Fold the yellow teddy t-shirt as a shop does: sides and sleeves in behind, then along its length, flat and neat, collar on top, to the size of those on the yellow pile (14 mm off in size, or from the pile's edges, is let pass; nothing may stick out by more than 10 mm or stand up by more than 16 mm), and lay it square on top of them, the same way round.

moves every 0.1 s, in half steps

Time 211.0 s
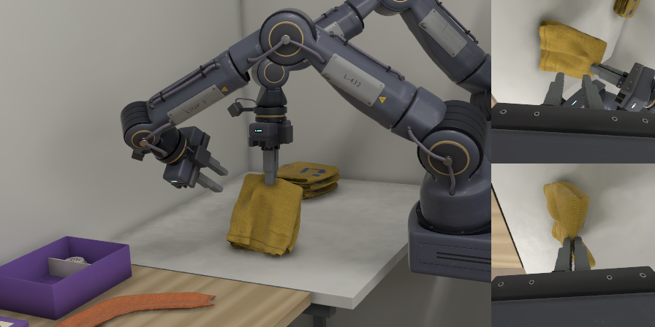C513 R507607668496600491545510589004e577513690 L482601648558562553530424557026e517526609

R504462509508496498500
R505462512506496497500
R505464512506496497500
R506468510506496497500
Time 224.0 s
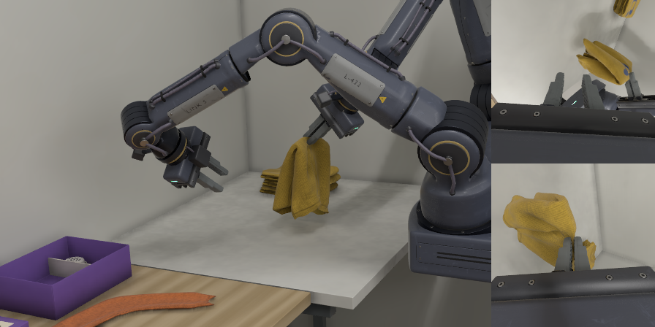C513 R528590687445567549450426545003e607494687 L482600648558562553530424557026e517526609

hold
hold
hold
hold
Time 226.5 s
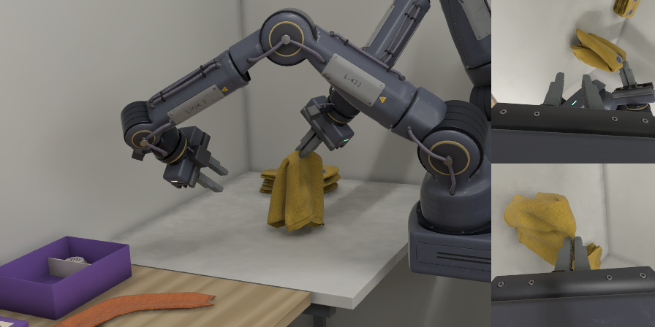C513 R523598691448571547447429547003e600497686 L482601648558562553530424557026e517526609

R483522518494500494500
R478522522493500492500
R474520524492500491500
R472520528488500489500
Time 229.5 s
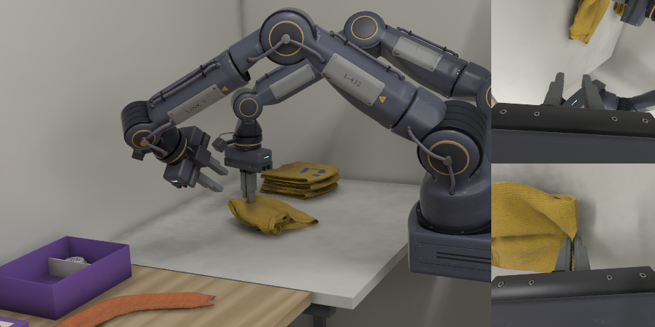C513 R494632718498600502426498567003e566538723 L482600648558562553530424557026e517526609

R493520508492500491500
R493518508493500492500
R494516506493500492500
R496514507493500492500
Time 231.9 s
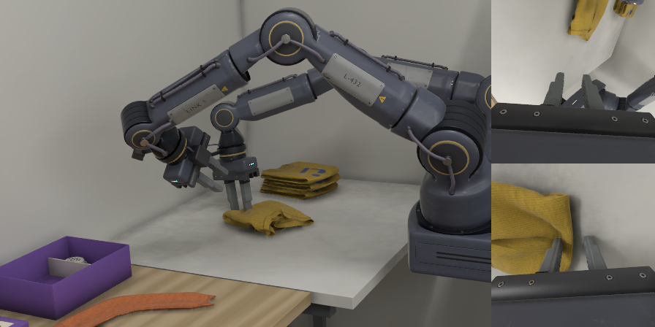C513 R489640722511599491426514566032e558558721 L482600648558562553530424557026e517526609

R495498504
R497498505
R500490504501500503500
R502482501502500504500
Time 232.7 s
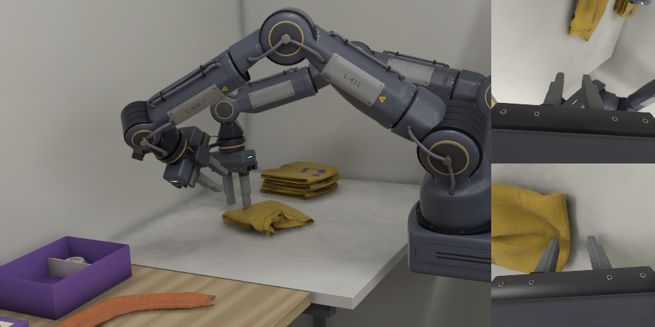C513 R488634722508599493427510568043e559554722 L482600648558562553530424557026e517526609

R503474502503506502500
R503472502503508502503
R504470500502508504500
R505468499502510504504
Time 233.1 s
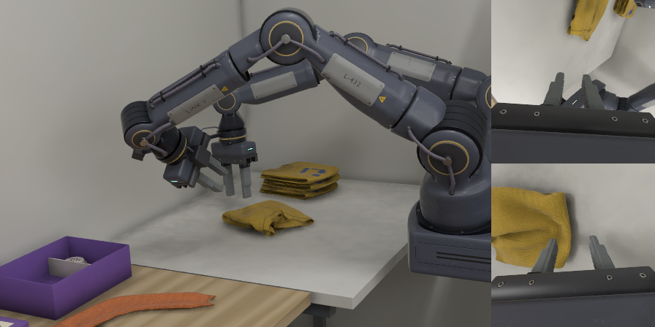C513 R488629723505600495431507572046e561549722 L482600648558562553530424557026e517526609

R510468499503512502500
R516466496503516502506
R524462495502520504500
R529462494502524504506
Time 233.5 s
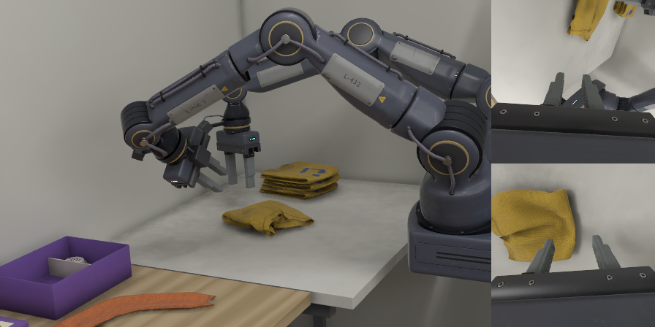C513 R491622722503600497439504579056e565541723 L482601648558562553530424557026e517526609

R534462494503528502500
R537462491503530502508
R540462491503532502500
R540464491502534501506
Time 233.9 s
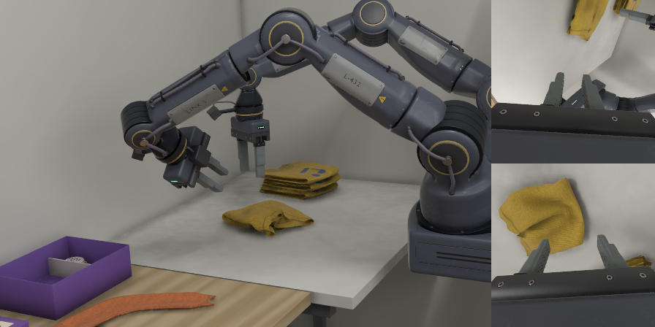C513 R498614720500600499457501590070e572529723 L482600648558562553530424557026e517526609

R537464491502534501500
R535466492503532499506
R530470492501530498500
R526472492500530500505
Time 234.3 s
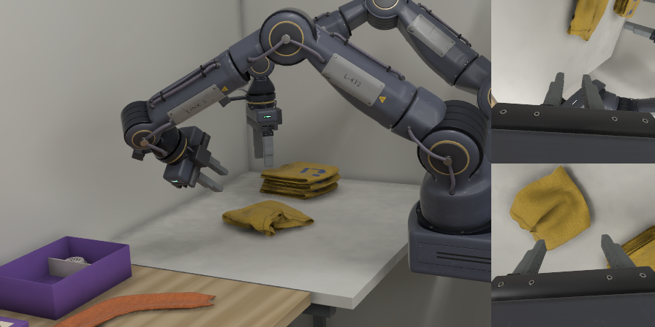C513 R505608718500600500480500598082e578521721 L482600648558562553530424557026e517526609

R523474492500528500500
R522476494500528500505
R520476493500528500500
R520476493500528500504
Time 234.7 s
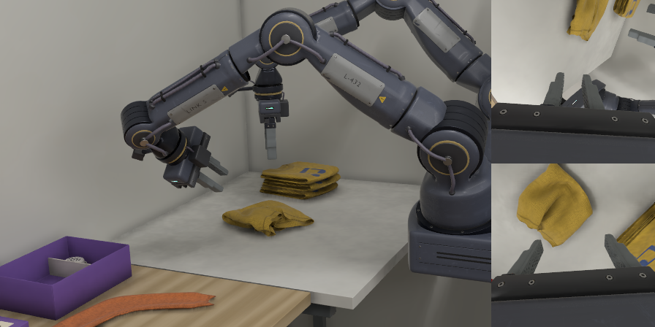C513 R509603717500600500501500600092e582516719 L482600648558562553530424557026e517526609

R519480495500526500500
R519482495500526500504
R516482493500524500500
R515482495500524500504
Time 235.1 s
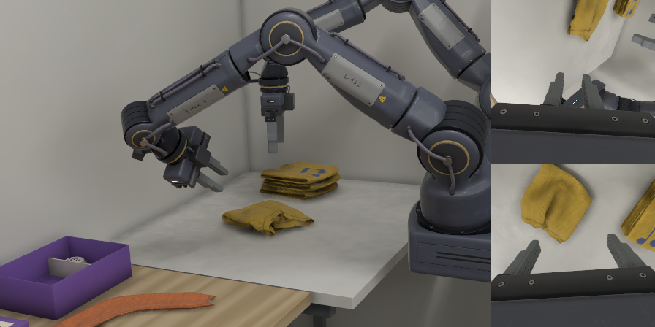C513 R512599715500600500519500598100e586512718 L482600648558562553530424557026e517526609

R514484496500524500500
R514484496500524500503
R513486494500522500500
R512488495500520500500
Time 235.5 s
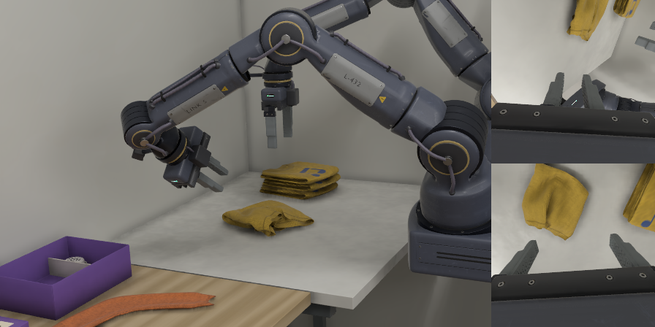C513 R514596714500600500536499593107e588509716 L482600648558562553530424557026e517526609

R511490497500520500500
R510490499500518500500
R508494498500512500500
hold
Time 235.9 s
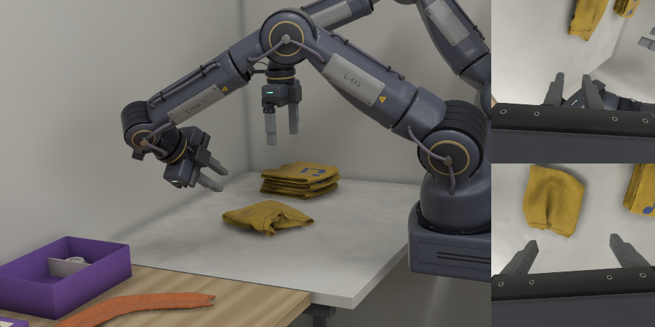C513 R516594714500600501547499588107e590508715 L482600648558562553530424557026e517526609

hold
hold
R500500504498508499500 L501500505500506504500
R496502507498516499497 L500502512498510508503
R497504510498520499500 L499502518494514510500
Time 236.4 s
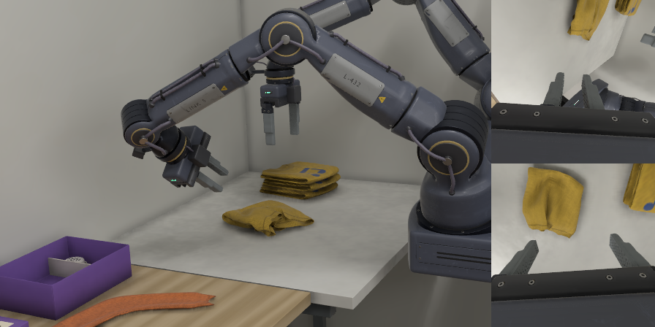C513 R515595714501600500552500585107e589508715 L482601649558564550534425556026e517527610

R497504510498520499500 L499502518491514511504
R497504510498522499500e492510507 L499504518493514512500
R495504509500524500500 L499504518493514512500
R495504509500524500494 L500504521495514513500
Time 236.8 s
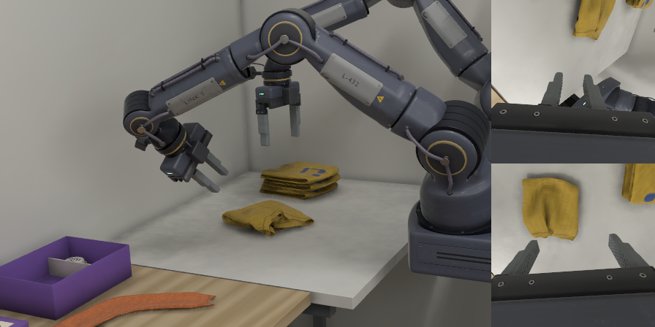C513 R514596717502600499565500576104e587510716 L481602653557571541546431556030e518527615

R495506509498524499491 L500504521495516513503
R495506509498526499500 L500506521495516513500
R494506510500526500496 L499506522495516513500
R495506509500526500500 L498506524495518516500
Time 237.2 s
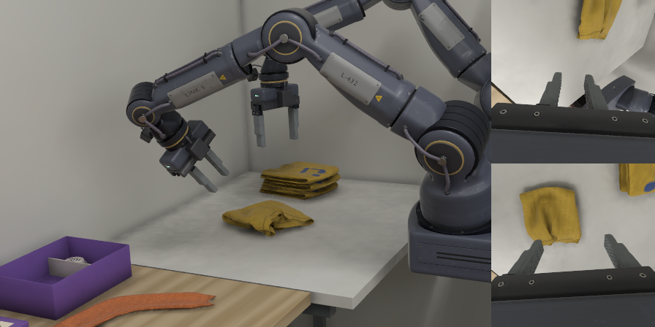C513 R513597718502600498578500563091e585511715 L480603658554578532558438552033e519527619

R497510510498526499496 L499506525497520517503
R495510509498528499500 L499508525498518515500
R494510510497530501497 L498508527500520516500
R495508509497530501500 L498508527500520516500
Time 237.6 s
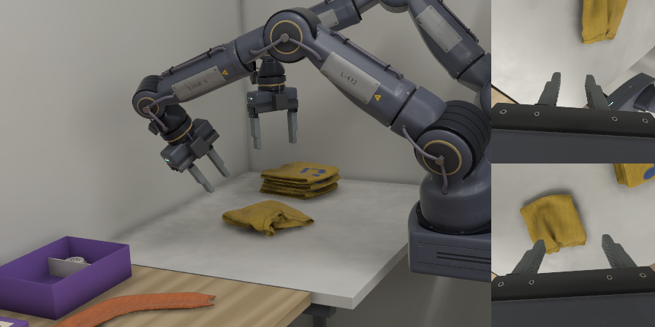C513 R511599720502600496589500545084e583513715 L480605663549584523572446544036e520527624

R496510511498530499496 L500508528500520516500
R495512509498530499500 L500508528502522517500
R493512508498530499496 L499508530502522517503
R495510509497530501500 L501510531504522516500
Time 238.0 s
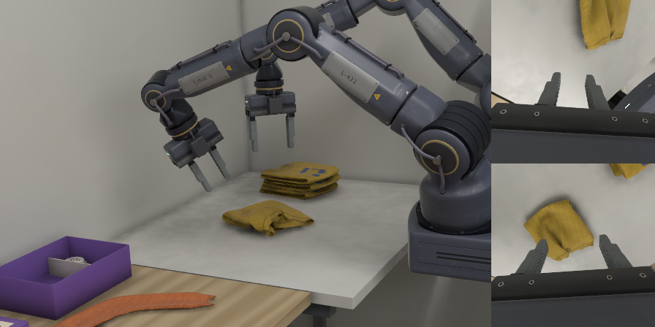C513 R509602722501600494597500525076e581514715 L479607669542589517584455531036e522527629

R493512508497532501496 L501510531504524516504
R495514509498532499500 L501512531505524515500
R494514506498534499496 L501512535507524516504
R494514506497534501500 L500512537509526517500
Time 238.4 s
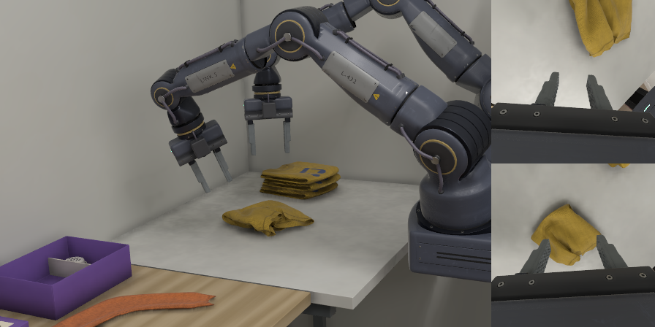C513 R508605724500600492600500501068e579516715 L479610676534593514592464514041e524527632

R494516506497536501495 L500510539509528517500
R493518508497538501500 L501512542510530515500
R492518507497538501495 L503514543513530514500e503512523
R493518508497538501500 L502516545513530514500
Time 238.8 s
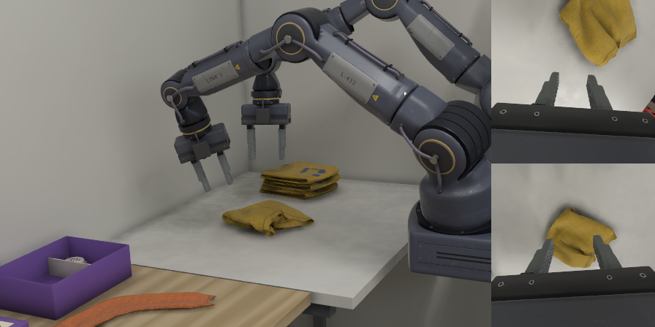C513 R506609726498600490597500474058e577518715 L479613685527595515596474491041e525529636

R494520506497538501496 L502514545513530514503
R494522506496538500500 L502514545514532512500
R495522504496538500496 L502514545515530511500
R494520506497536501500 L501516542514528508500
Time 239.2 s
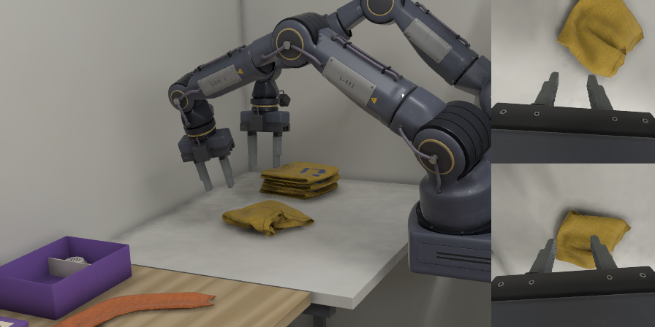C513 R504614727495599488586499449050e575520715 L479616695522596519593484468044e525532639

R495520504498532499500 L503516539515528506500
R495520504498530499500 L503516534513526505500
R496520502497528501496 L504516533511522504500
R498520503499524502500 L505516528510518503500
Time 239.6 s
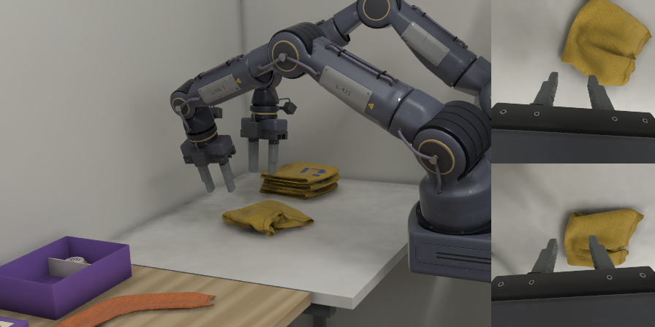C513 R503618728492599488572497431046e573522714 L479620702523595523586491450044e523537642

R498520503500520500500 L506516526508516502500
R497518501500516500500 L505516519506514501500
R497518501498514499500 L505514515504512500500
R498518499498512499500 L505514512504510500500
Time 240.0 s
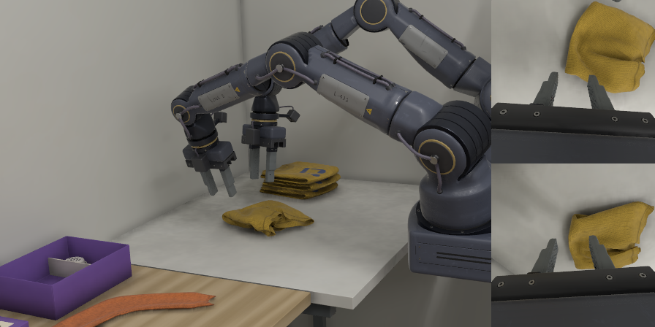C513 R502623729491599489563496422046e572524714 L480624707525594525580495441044e522541644

R499518502500510500500 L505514512503508499500
R500516500500508500500 L503514511503508499500
R498516499500508500497 L504514509503508499500
R498514499499508502500 L504514509503506499500
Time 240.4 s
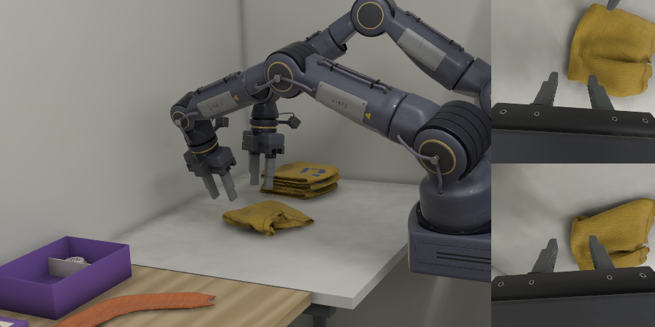C513 R502626729491599489557496418046e570526714 L480627709527593525577495436044e520546645

R499516497500508500500 L505514507502506501500
R499516497498506499500 L505512507502504501500
R499514497498504499500 L504512505502504501500
R500512500 L503512502
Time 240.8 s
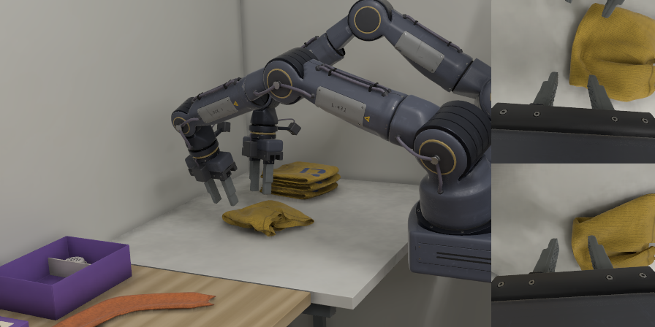C513 R501630729491599488553495416043e568528714 L481630711527593525574496433044e520549646

R501512498500502500500 L503510502
R502508497
L503502499
R501498498
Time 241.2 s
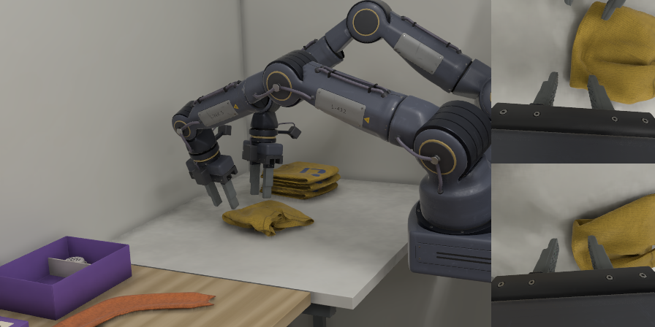C513 R501632729491599488553495415043e568529714 L481632712527593525574497433044e520550647

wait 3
R501498498
hold
hold
R501502498 L501502498501500498500
R501506498 L501506498
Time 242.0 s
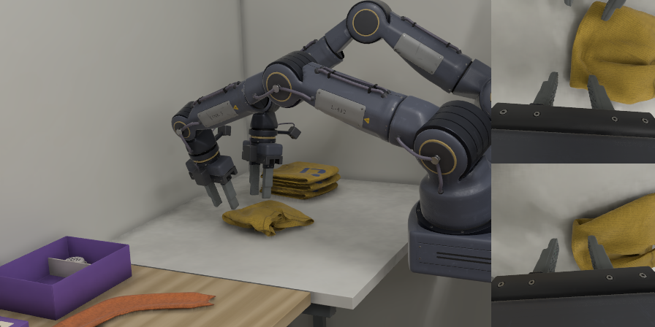C513 R501632728491599488553495415043e568529714 L481632711528592526574496433044e520550647

R501510498 L501510498
R503510499 L501510498
R503512499 L500512496
R504514498 L500514496
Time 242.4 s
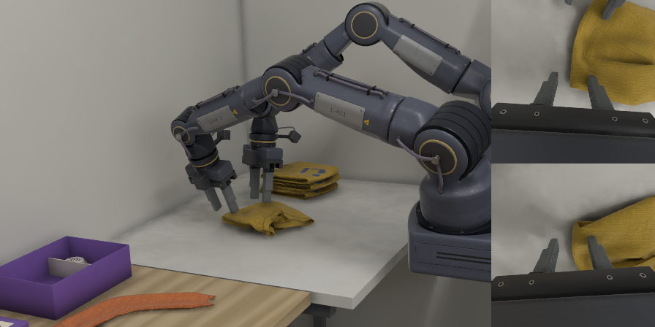C513 R501635728491599488553495415043e567531714 L481635711528592526574496433044e519552647

R504514498 L501514498
R503514499 L501512498
R503510499 L501510498
R501508498 L502506497
